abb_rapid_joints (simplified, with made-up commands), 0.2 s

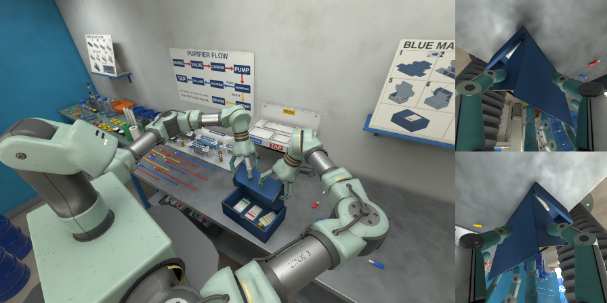R joints 91 24 -86 80 -107 102 15, 541 -58 193, -13 28 -95, -98 -18 8, 71, tips 0 -43 146, 36 16 146, -42 25 147. L joints 91 27 -86 82 -106 102 17, 538 73 196, -13 -29 -95, 99 -13 -9, 80, tips 0 46 147, 47 -26 147, -37 -24 147. Torso joints 391. Base. Camera 58 -346 784, 54 60 -59, 70 -71 -8
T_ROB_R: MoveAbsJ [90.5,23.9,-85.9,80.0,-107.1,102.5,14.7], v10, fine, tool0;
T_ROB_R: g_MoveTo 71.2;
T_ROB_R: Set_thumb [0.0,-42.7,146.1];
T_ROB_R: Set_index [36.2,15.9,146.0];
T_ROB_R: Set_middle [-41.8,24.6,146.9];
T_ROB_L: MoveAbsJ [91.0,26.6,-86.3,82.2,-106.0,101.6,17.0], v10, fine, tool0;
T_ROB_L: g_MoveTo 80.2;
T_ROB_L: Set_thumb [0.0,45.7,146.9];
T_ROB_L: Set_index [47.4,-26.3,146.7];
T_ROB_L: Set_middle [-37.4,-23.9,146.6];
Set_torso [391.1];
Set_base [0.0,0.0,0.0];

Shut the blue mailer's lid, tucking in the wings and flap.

T_ROB_R: MoveAbsJ [88.1,26.8,-86.0,92.1,-110.7,98.5,20.2], v300, fine, tool0;
T_ROB_R: g_MoveTo 74.0;
T_ROB_R: Set_thumb [0.0,-46.0,146.3];
T_ROB_R: Set_index [41.5,24.0,146.5];
T_ROB_R: Set_middle [-39.0,22.2,146.4];
T_ROB_L: MoveAbsJ [88.6,29.4,-86.7,94.0,-109.9,97.4,22.4], v300, fine, tool0;
T_ROB_L: g_MoveTo 65.5;
T_ROB_L: Set_thumb [0.0,45.9,146.9];
T_ROB_L: Set_index [40.4,-26.9,146.7];
T_ROB_L: Set_middle [-36.6,-19.4,146.6];
